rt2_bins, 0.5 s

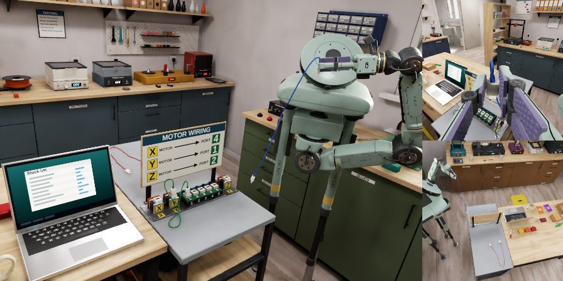R 424 -17 575, 6 -98 -17, -100 -7 0, 17. Base. Camera 1539 0 704, -87 -30 -38, -36 93 9

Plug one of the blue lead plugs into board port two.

0 128 128 128 128 128 128 255 154 180 134
